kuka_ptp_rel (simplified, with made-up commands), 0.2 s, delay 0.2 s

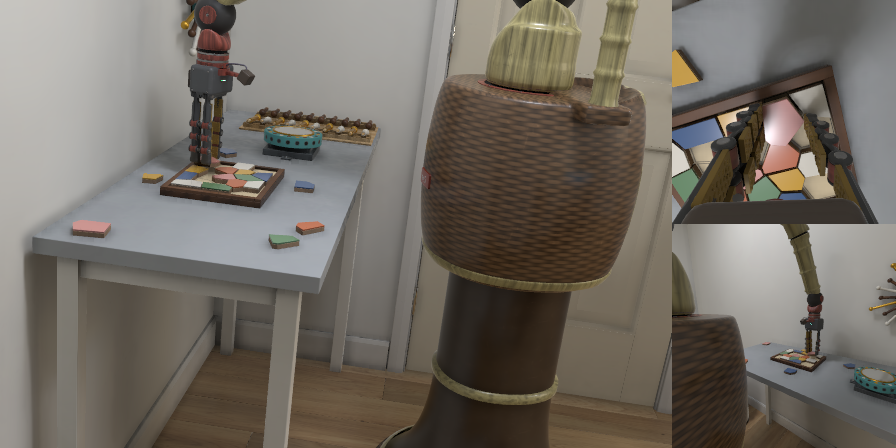R joints 22 40 32 77 0 31 8, 609 -229 52, 0 0 -100, -50 -87 0, 43. Torso joints 309. Base. Camera 601 1467 457, -15 -94 -30, -99 13 10

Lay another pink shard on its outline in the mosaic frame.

PTP_REL {A1 0.12, A2 0.23, A3 -0.01, A4 -0.19, A5 0.48, A6 -0.03, A7 -0.54}
GRIP(58.3)
